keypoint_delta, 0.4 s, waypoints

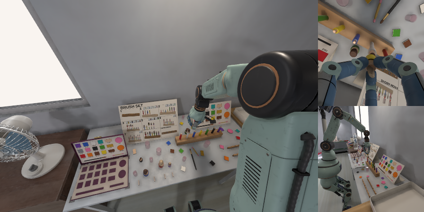R 221 545 422, 0 100 -1, -98 0 -22, 12, tips 0 -13 146, 11 7 146, -13 8 146. Base. Camera 730, 0 67 75, 100 0 0

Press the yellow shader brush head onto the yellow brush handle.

R574516523494499506509499493t500519488i474485481m524485483
